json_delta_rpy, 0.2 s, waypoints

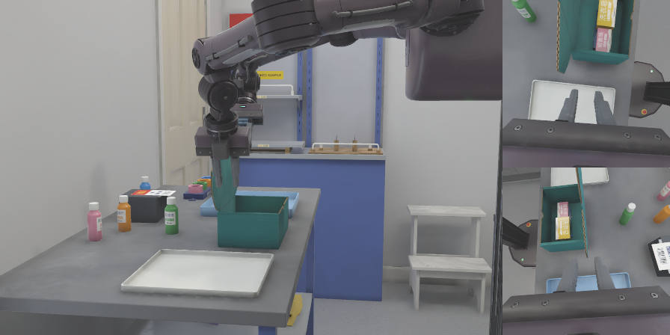R 587 -325 218, -5 58 -81, 100 9 -1, 26. L 508 75 178, 3 -37 -93, -99 -11 1, 26. Base. Camera 141 1303 388, 24 -96 -14, -97 -25 -1

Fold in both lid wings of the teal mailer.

{"right": {"position": {"x": 0.7, "y": 2.2, "z": -10.9}, "rotation": {"roll": 0.1, "pitch": -0.2, "yaw": -0.1}}, "left": {"position": {"x": 34.0, "y": -1.0, "z": 21.1}, "rotation": {"roll": -10.4, "pitch": -1.6, "yaw": -0.9}}, "base": {"forward": 0.0, "left": 0.1, "turn_left": 0.0}}
